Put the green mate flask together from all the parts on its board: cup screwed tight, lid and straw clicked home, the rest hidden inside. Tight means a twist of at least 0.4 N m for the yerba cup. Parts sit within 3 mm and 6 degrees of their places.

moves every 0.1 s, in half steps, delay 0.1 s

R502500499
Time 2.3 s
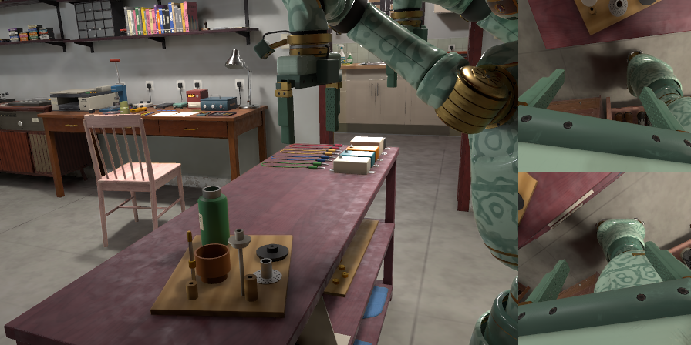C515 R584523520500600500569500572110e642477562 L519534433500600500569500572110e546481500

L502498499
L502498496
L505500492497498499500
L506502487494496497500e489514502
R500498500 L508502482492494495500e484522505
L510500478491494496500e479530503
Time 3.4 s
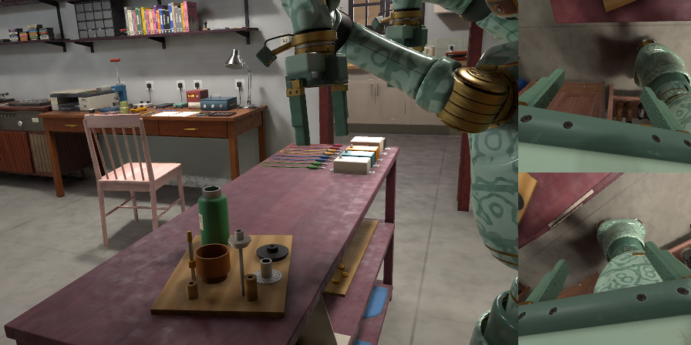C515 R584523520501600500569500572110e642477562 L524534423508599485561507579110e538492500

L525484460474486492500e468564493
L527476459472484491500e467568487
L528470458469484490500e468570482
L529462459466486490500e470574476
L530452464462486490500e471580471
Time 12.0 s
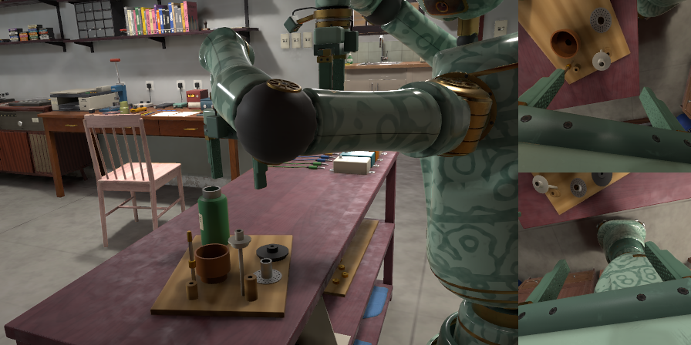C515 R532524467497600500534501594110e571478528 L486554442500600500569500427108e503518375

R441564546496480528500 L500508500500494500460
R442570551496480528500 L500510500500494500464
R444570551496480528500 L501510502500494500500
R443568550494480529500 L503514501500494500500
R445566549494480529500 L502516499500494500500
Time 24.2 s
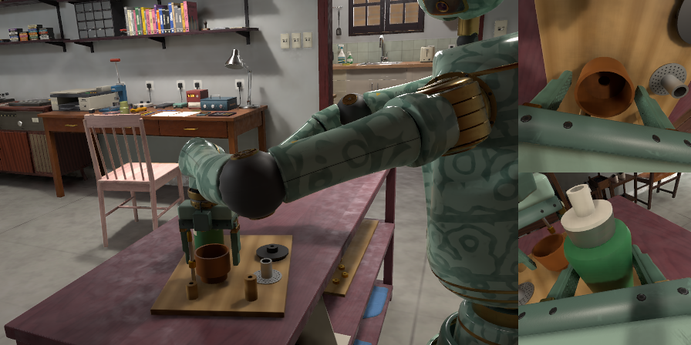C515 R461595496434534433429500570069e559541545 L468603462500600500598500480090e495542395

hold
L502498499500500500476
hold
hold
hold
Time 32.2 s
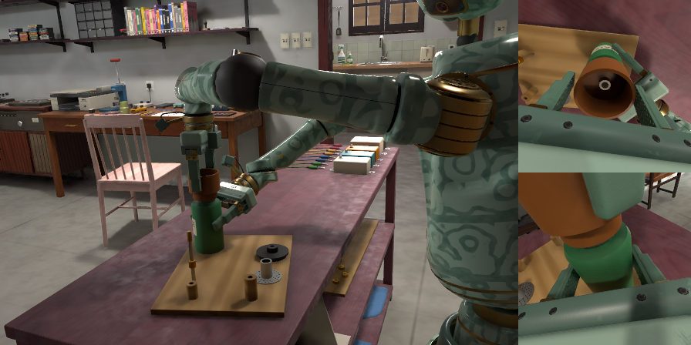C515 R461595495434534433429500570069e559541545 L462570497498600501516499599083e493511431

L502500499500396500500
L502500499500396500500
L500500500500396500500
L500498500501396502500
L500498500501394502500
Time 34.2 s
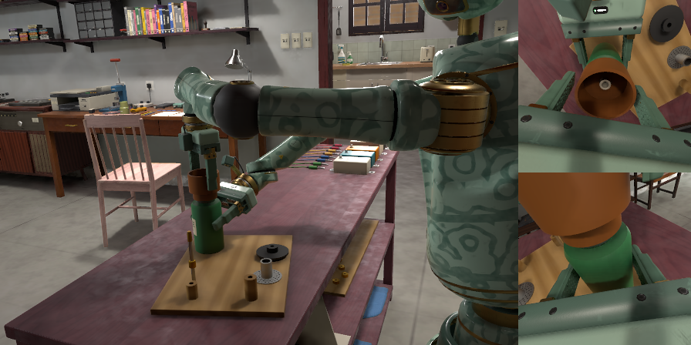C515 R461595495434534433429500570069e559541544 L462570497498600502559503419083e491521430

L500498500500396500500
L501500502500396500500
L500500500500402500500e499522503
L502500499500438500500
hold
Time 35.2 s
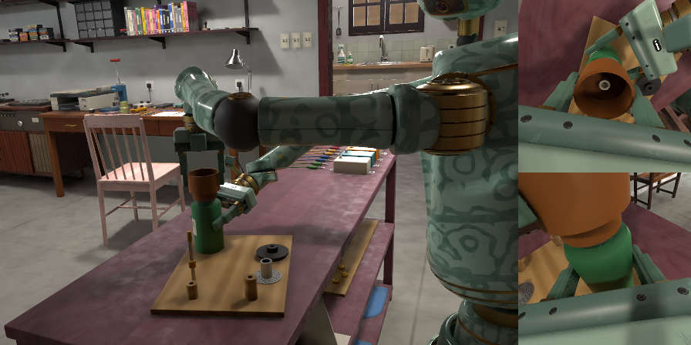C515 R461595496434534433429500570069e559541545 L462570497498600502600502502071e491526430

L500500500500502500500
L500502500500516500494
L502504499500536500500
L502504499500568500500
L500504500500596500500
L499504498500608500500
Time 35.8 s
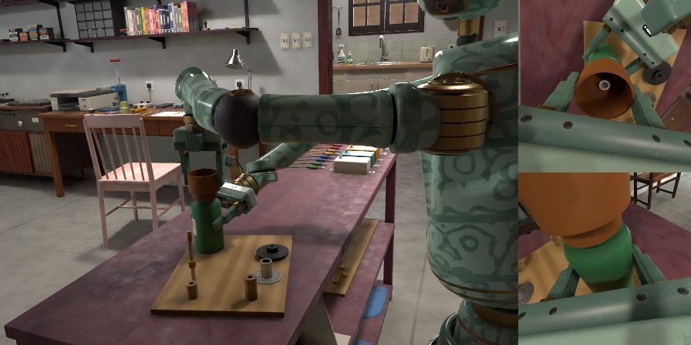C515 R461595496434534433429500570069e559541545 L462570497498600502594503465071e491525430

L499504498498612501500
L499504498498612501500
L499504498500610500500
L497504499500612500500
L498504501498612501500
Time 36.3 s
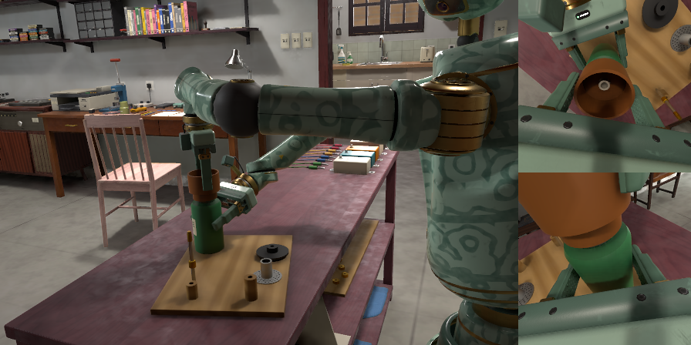C515 R461595495434534433429500570069e559541545 L463570497499600502519503402071e491521429

L498504501500612500500
L497504499500612500500
L500504500501612502500
L500504500501612502500
L498504501500610500500
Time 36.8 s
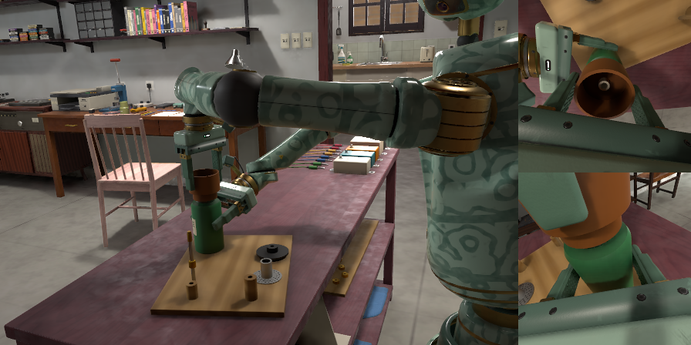C515 R461595496434534433429500570069e559541545 L463570497498600502425500434071e492517430

L498504501500612500500
L499504503500612500500
L501504502500612500500
L501504502500612500500
L501504502500612500500
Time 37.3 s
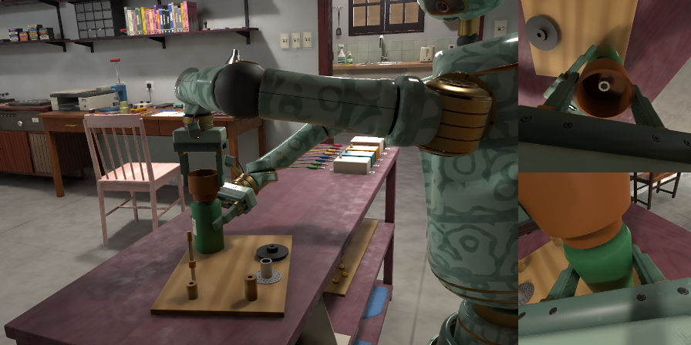C515 R461595496434534433429500570069e559542545 L462570497498600501405498530071e492514430

L501504502500612500500
L501502502500612500500
L503502501499612498500
L503502501499610498500
L503502501499610498500
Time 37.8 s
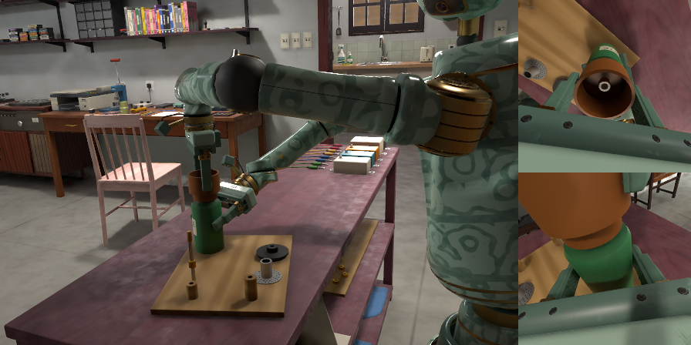C515 R461595496434534433429500570069e559541545 L462570497498600502478498597071e493511431

L503502501499604498500
L502502499499566498500
L503502498499524498500
hold
hold
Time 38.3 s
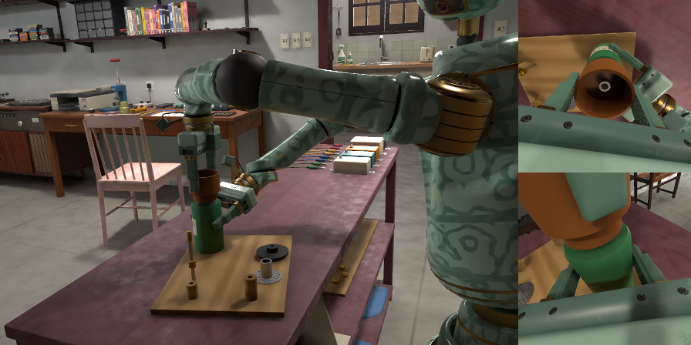C515 R461595495434534433429500570069e559541545 L462570497497600502537499593071e493510431

L502502499499500498511
hold
hold
L502500499500498500500
L502498499500476500500
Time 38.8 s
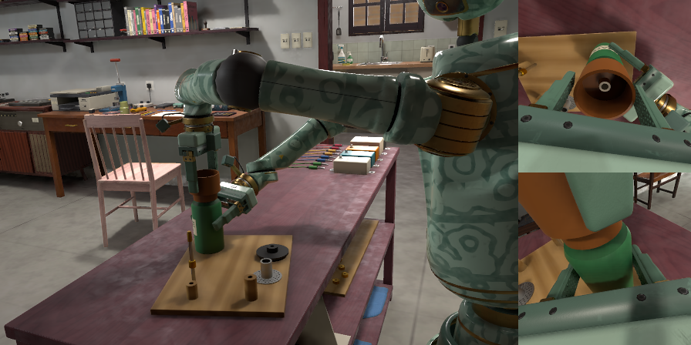C515 R461595495434534433429500570069e559541545 L462571497498600502537499593082e493510431

L500498500500434500500
L500500500500404500500
L500500500500396500500e497512499
L500498500500396500500
L502500499500396500500
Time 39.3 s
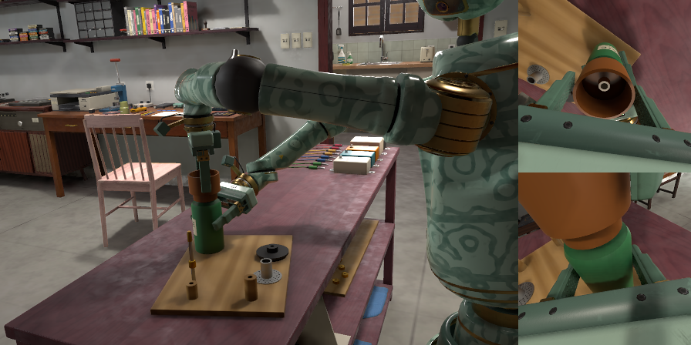C515 R461595495434534433428500570069e559541545 L462571497498600502467498594082e493512431

L502500499499396503500
L500500500499396503500
L500498500500396500500
L502498499500396500500
L500500500500394500500
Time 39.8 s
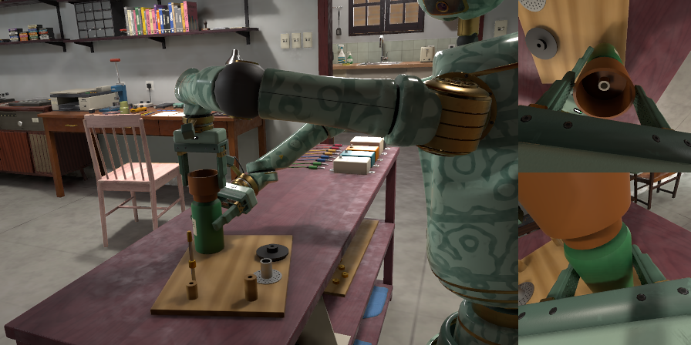C515 R461595495434534433428500570069e559541545 L462571497498600501403498525082e492514430

L501500502501396502500
L503500501501396502500
L502498499500396500500
L500498500500394500500e497520499
L500498500500396500500
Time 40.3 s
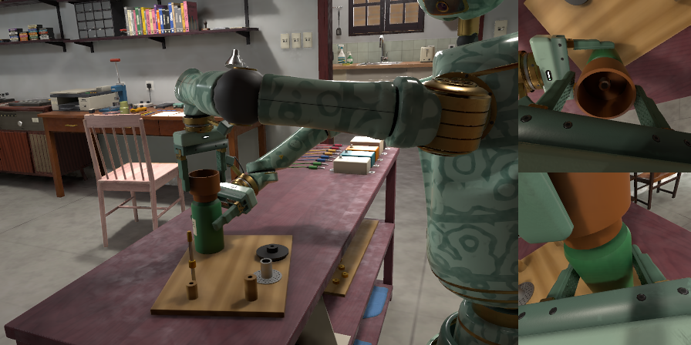C515 R461595495434534433429500570069e559541545 L462571497498600502425500434082e492516430

L500500500500396500500
L500500500500396500500
L500500500500396500500
L500500500500394500500
L502498499500394500500
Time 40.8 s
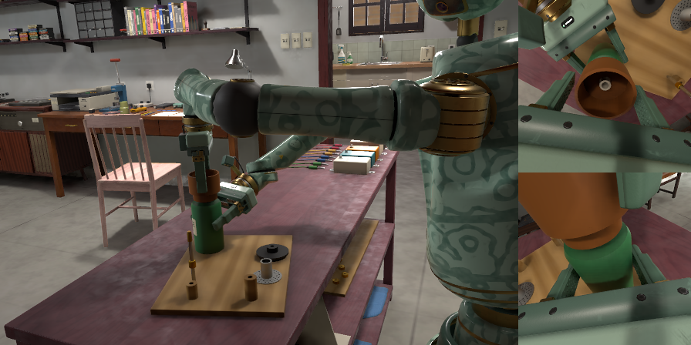C515 R461595495434534433429500570069e559541545 L462571497498600502514503401082e491520430

L502500499498396501500
L500500500498396501500
L501498502500396500500
L502500499500396500500
L500500500500396500500
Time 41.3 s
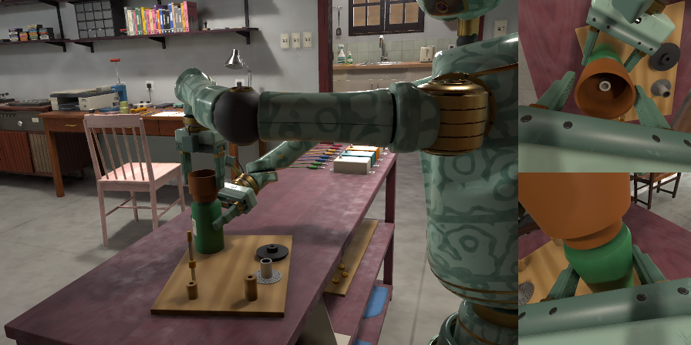C515 R461595495434534433429500570069e559541545 L462571497498600502590503457082e491524430

L500498500500418500500
L500498500500460500500
hold
hold
L502500499500500500484
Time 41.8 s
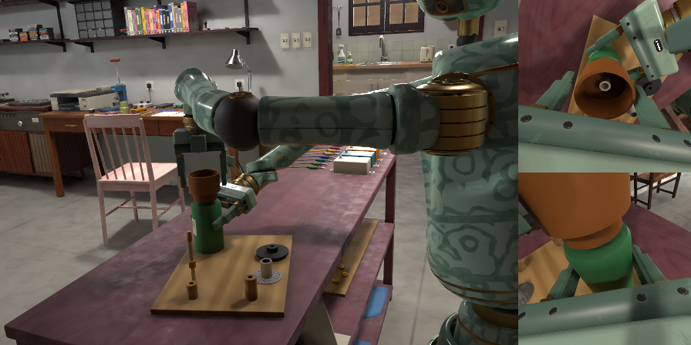C515 R461595495434534433429500570069e559541545 L462571497498600502600502502082e491526430

hold
L500500500
hold
L500500500501510502494
L500504500500524500500
L500504500500552500500
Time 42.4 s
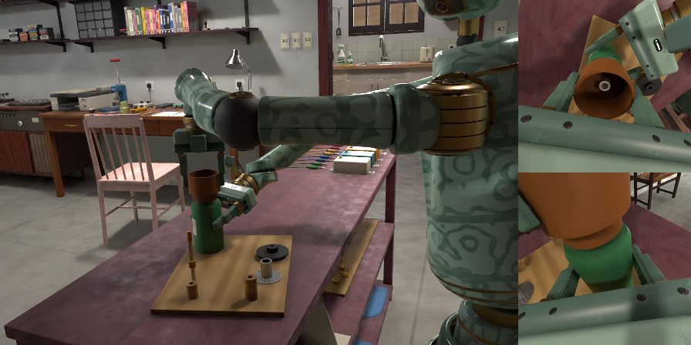C515 R461595495434534433429500570069e559541545 L462571497498600502600502500071e491526430

L500504500501584502500
L500504500500604500500
L500504500500610500500
L499504498500612500500
L499504498500612500500
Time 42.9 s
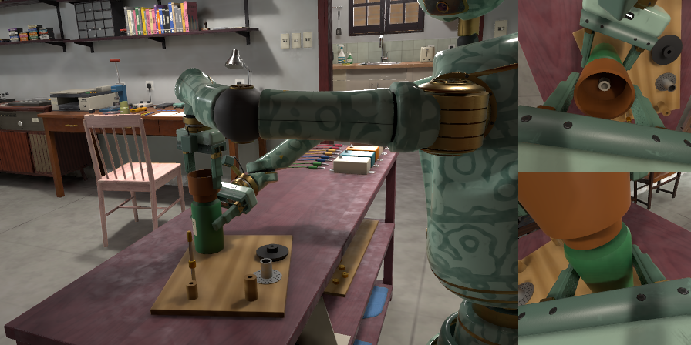C515 R461595495434534433429500570069e559541545 L462571497498600502572503431071e491522430

L500504500500610500500
L500504500500610500500
L498504501500612500500
L498504501500612500500
L500504500500612500500
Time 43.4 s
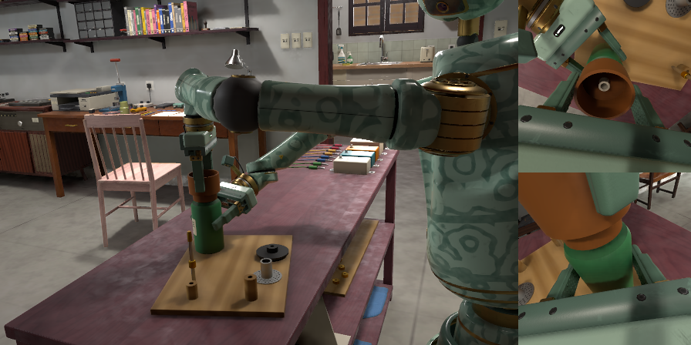C515 R461595496434534433429500570069e559541545 L462571497498600502478501403071e492518430

L500504500500612500500
L500504500500612500500
L498504501500612500500
L498504501500612500500
L501504502500612500500
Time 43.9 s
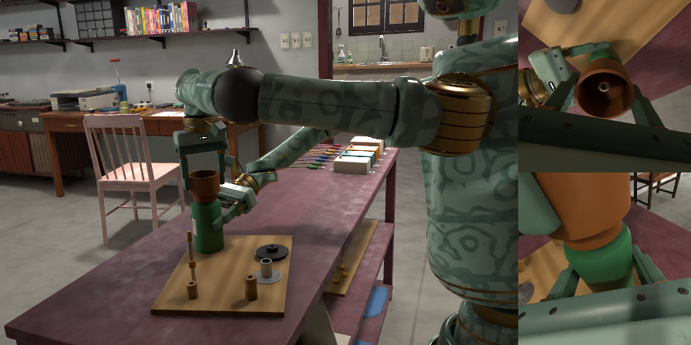C515 R461595496434534433429500570069e559542545 L462571497498600502405499469071e492515430

L501504502500610500500
L501504502500612500500
L501502502499612498500
L501502502500612500500
L503502501500612500500
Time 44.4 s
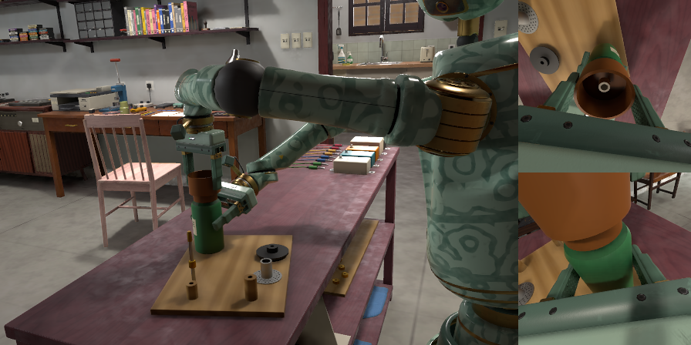C515 R461595496434534433429500570069e559542545 L462571497498600502425497566071e493513430

L503502501500610500500
L503502501498610501500
L503502501498612501500
L502502499500586500500
L502502499500542500500
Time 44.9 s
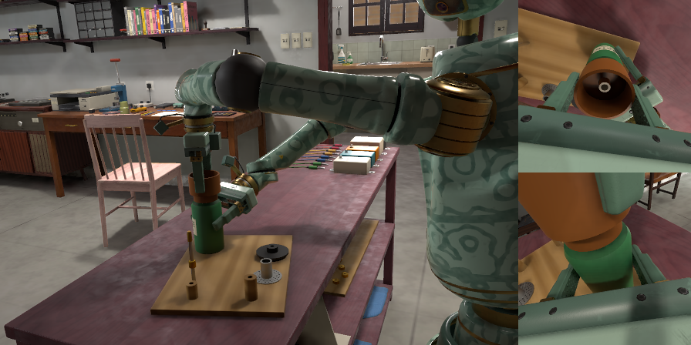C515 R461595495434534433429499570069e559542545 L462571497498600502519498598071e493511431

hold
L499502498498506501500
hold
hold
L500502496498516501500
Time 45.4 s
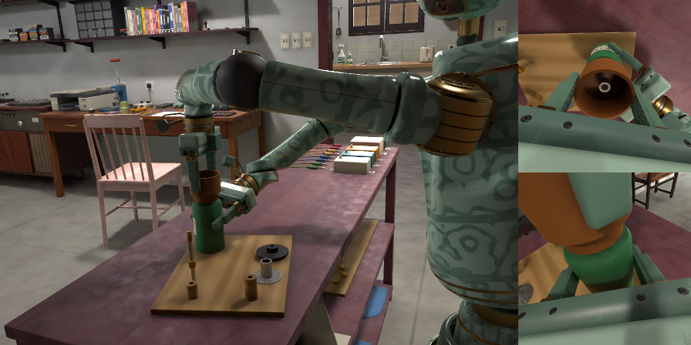C515 R461595495433534434430500571069e559541545 L462571498498600502535498594071e493510431

L500502496498526501500
L500502496498522501500
hold
hold
L501502497498510501515
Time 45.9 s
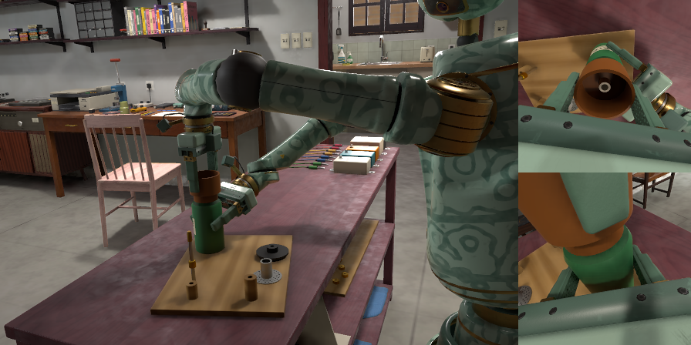C515 R460595495432535436431499573069e559541545 L462571498498600502542499591071e493510431

hold
hold
hold
hold
hold
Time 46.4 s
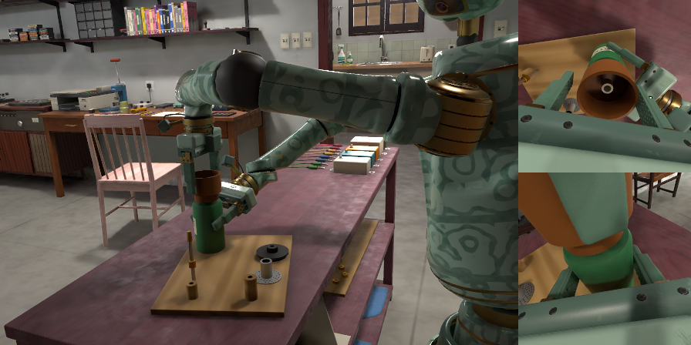C515 R461595495434534433428500570068e559541545 L462571497498600502545500589086e493510431

L500482500
L502464499
L504444495
L509436488
L529454467
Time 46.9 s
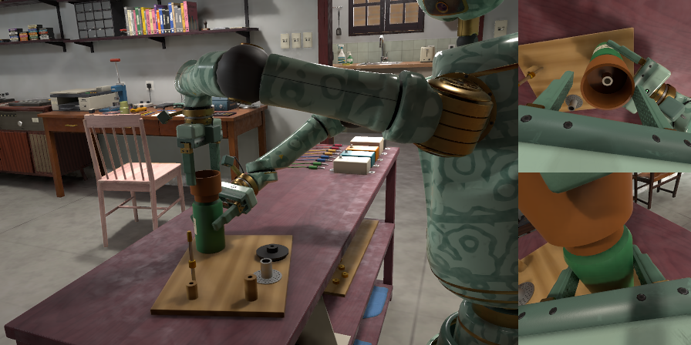C515 R461595495434534433428500570068e559541545 L463564497497600502546500589086e494506430

L551484444500500500460e496488423
L562510431500500500460e494508411
L562528428499500498467e498514413
L563540430
L563548433
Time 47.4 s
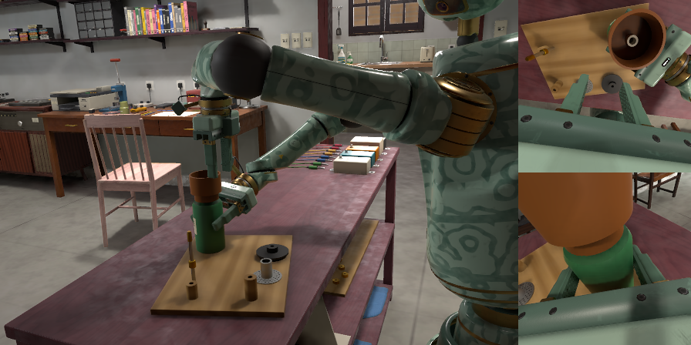C515 R461595495434534433428500570068e559541544 L475562483497600502546500589045e494504412

L557556436
L555562440
L551568444
L545574450
L538580462
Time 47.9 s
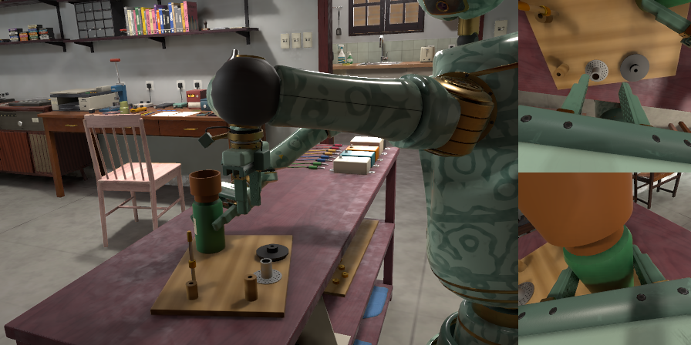C515 R461595495434534433428500570068e559541544 L490577466497600502546500589044e495512394

L529580471
L518564483
L507544491
L502522499
hold
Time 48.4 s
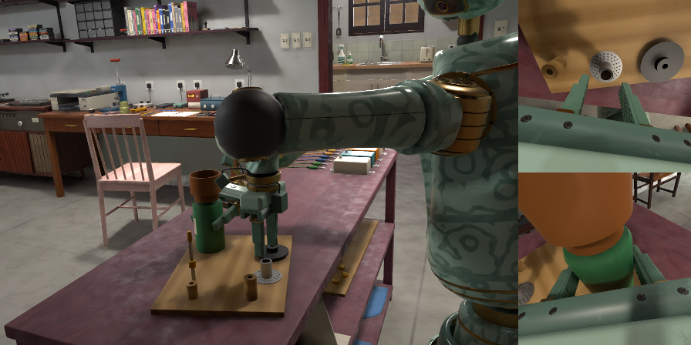C515 R461595495434535433428500570068e559541544 L496596460498600501546500589044e496521390

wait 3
L500500500
hold
L498500501
hold
L500498500
hold
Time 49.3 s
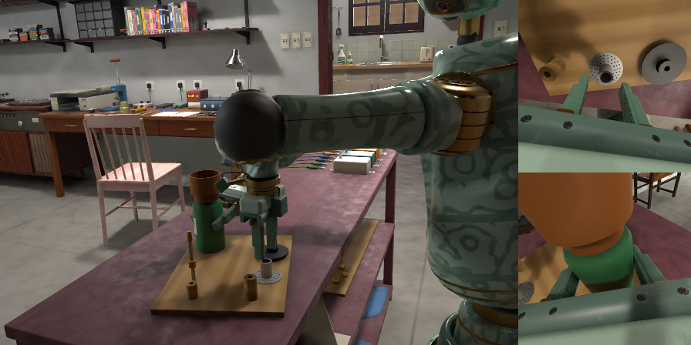C515 R461595495434534433428500570068e559541544 L496597460498600501546500589044e495521390

L500500500
L498510501
L498522504
L498532504
L501536502
L500530500
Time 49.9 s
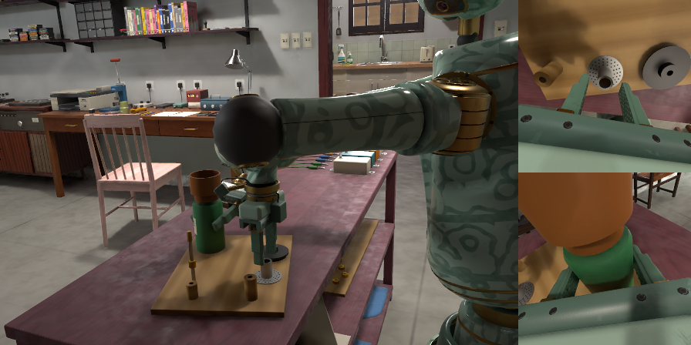C515 R461595495434535433429500570068e559541544 L495601460498600501546500589044e495523391

L500522500
hold
hold
hold
L500500500500500500474
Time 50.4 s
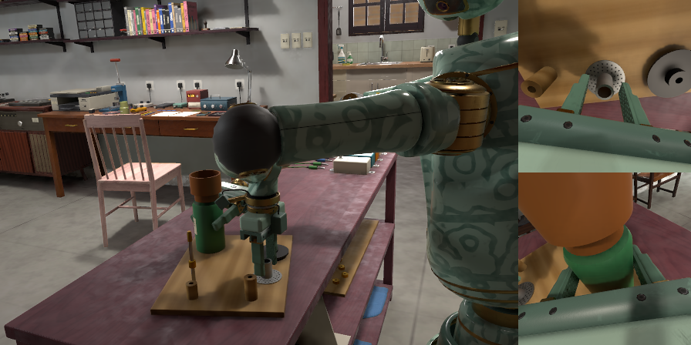C515 R461595495434534433428500570068e559541544 L495606460498600501546500589044e495526392

hold
hold
hold
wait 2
L500482500500494500500
L500462500500488500500
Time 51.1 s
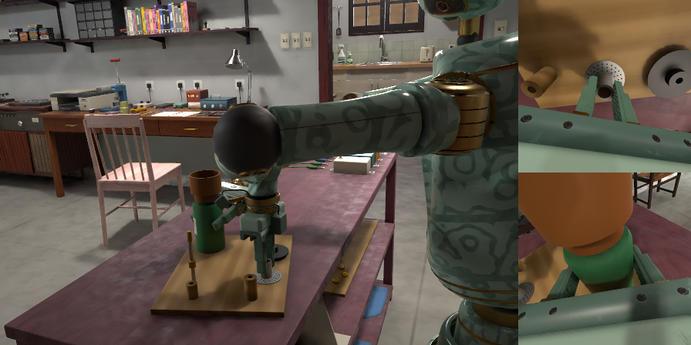C515 R461595495434534433429500570068e559541544 L495606460498600501545500589023e494526392

L498436504500486500500
L493414509500486500500
L486404515500486500500
L480404521500488500500
L473408530500488500500
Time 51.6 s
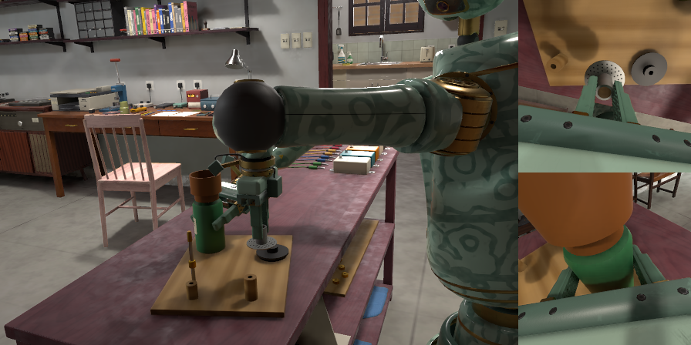C515 R461595495434534433428500570068e559541544 L493585462498600502533499594023e496518390

L468412540500486500500
L460418547500486500500
L454426552498486501500
L448436558498486501500
L445444565500486500500
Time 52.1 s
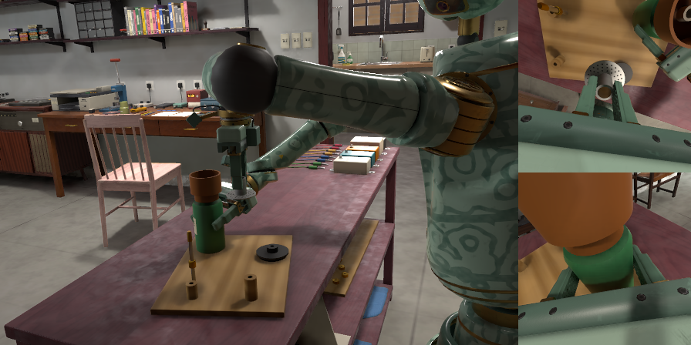C515 R461595495434534433429500570068e559541544 L483563474498600501521499598023e495507400

L441454570501486502500
L439466573501486502500
L437484574501488502500
L441502570501488502500
L458518548501486502500
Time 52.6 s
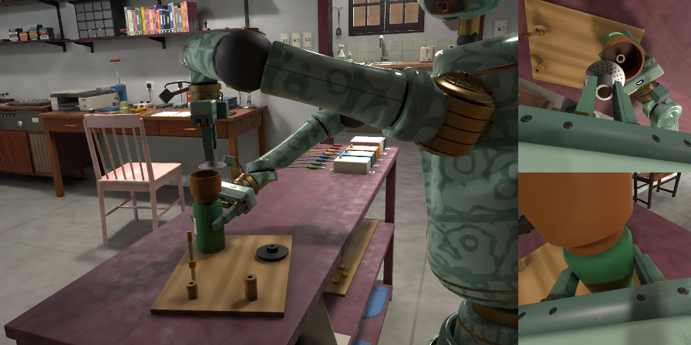C515 R461595495434535433429500570068e559541544 L467553493499600501509499600023e494502423

L476528523502486503500
L490520506
L498508501
hold
hold
L502504499
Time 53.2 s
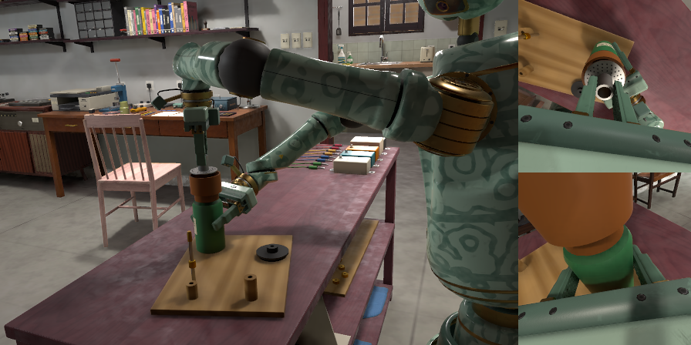C515 R461595495434534433428500570068e559541544 L462557498498600502501498600023e494505432

L503510498
L503514498
L502512499
L500508500
hold
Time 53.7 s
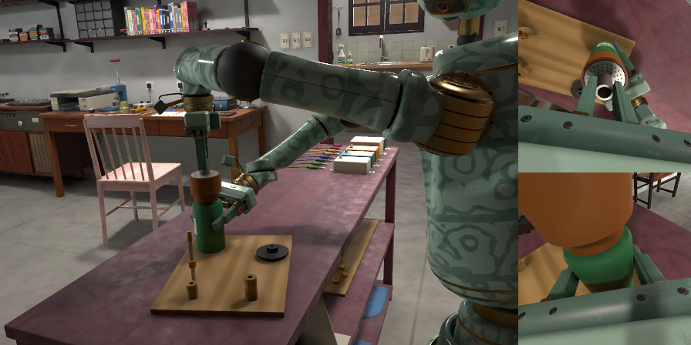C515 R461595495434535433428500570068e559541544 L463560498498600502501498600023e494506431

hold
hold
L502508499
L502518499
L499524498
L500526500
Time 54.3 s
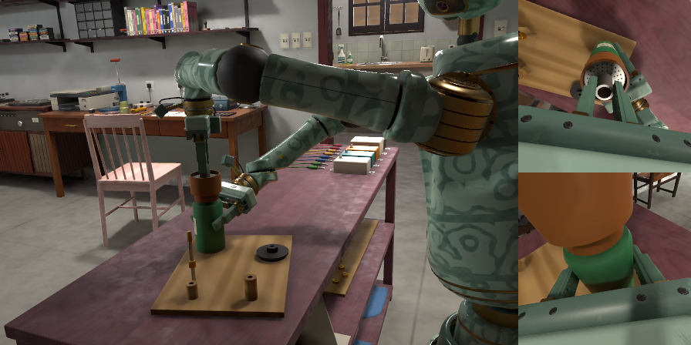C515 R461595495434535433429500570068e559541544 L463563498498600502501498600023e494508431

L500524500
L500518500
L500514500
hold
hold
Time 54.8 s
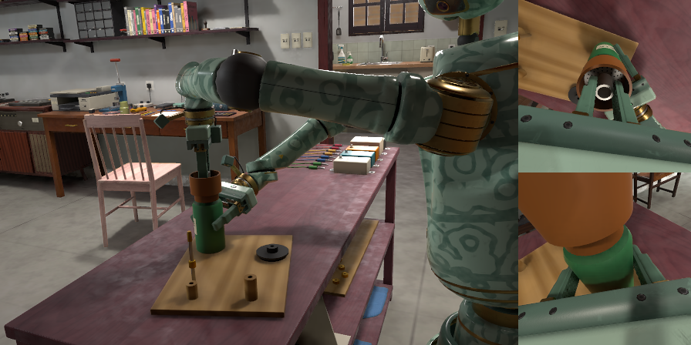C515 R461595495434535433428499570068e559541544 L463567498498600502501498600023e493510431

hold
L499508498
L499512498
L500516500
L500514500
L500510500
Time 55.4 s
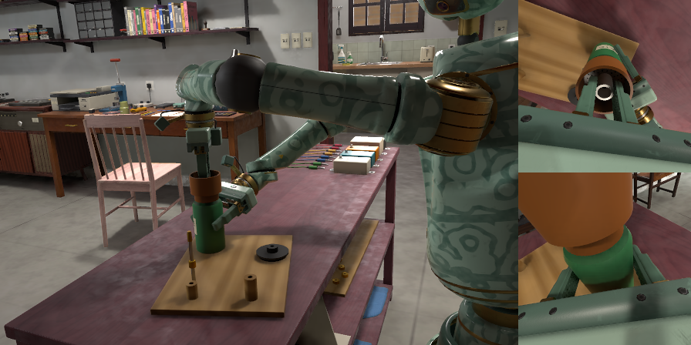C515 R461595495434535433428499570068e559541544 L463569498498600502501498600023e493511431

L500504500
hold
hold
L499504498500500500510
L499504498500500500508
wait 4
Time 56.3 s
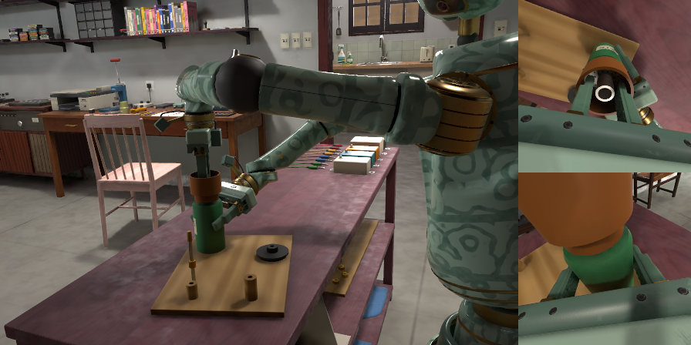C515 R461595495434535433428499570068e559541544 L463569498498600502501498600031e493511431

hold
hold
L501482502500506500500
L503464501500510500500
L513452495500512500500
L530454487499514498500
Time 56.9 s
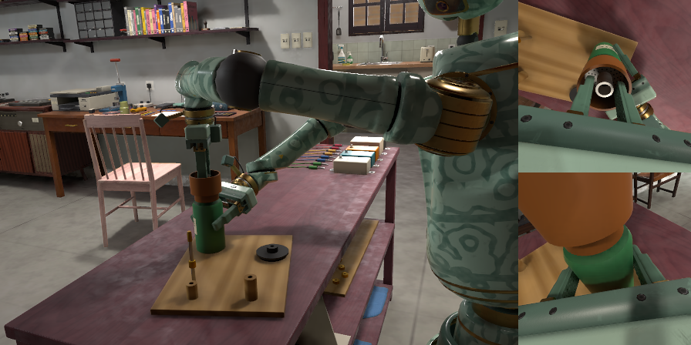C515 R461595495434534433428500570068e559541544 L463566498498600502505498600031e493509431

L558476477497514499500
L582504470498514501515
L589530466500512500500
L587548467499512498500
L580562471499514498500
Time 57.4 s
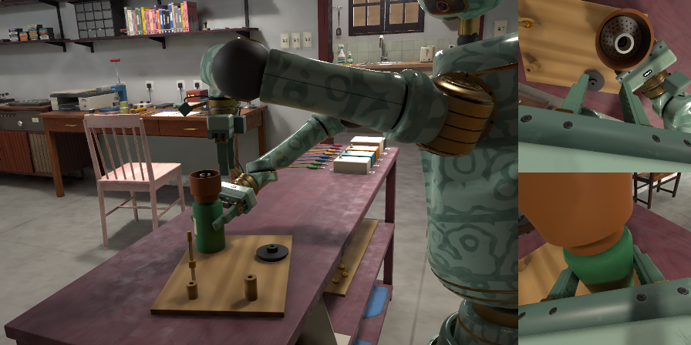C515 R461595495434534433428500570068e559541544 L479563492497600502518499598046e493506420

L571572474499514498500
L558582477501514497500
L549588480502512499500
L536592486500512500500
L524592490500514500500
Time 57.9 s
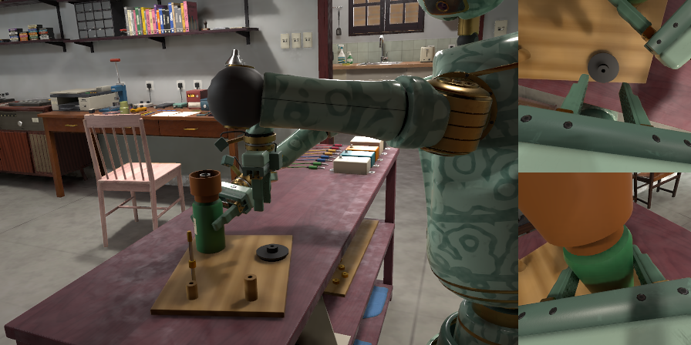C515 R461595495434535433429499570068e559541544 L496583486497600502530499595046e491516414

L514572496500514500500
L506548499500512500500
L502524499
L500508500
hold
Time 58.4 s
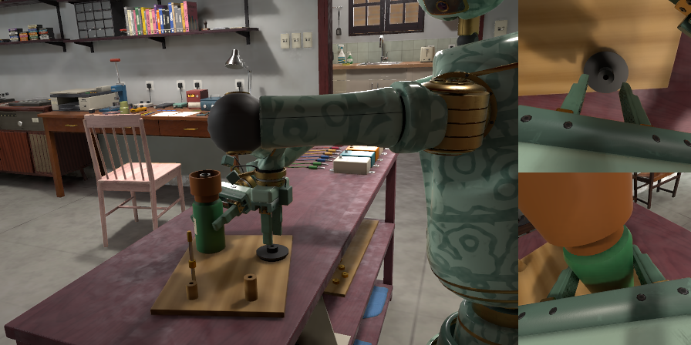C515 R461595495434534433429500570068e559541544 L500600484497600502540500592046e490524416

hold
L499514503
L496528505500502500500
L497532502
L500526500
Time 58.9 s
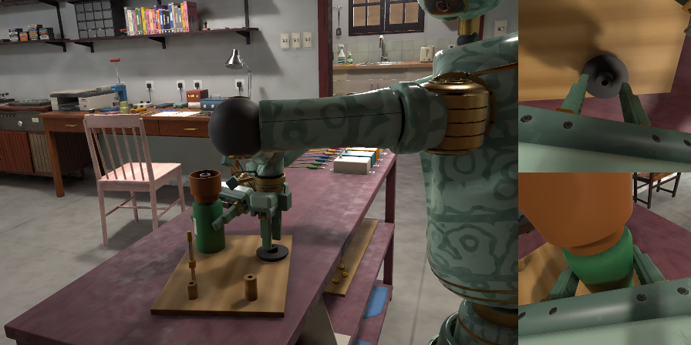C515 R461595495434535433429499570068e559541544 L499604485497600502540500592046e490526417

L502514499
L500504500
hold
L500500500500500500472
hold
hold
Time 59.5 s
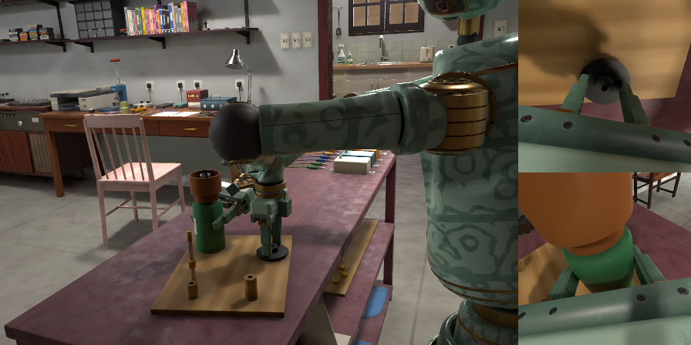C515 R461595495434534433429500570068e559541544 L499607485497600502540500592037e490528417

hold
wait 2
L500480500500494500500
L498458501500488500500
L497430502500486500500
L494408501500488500500
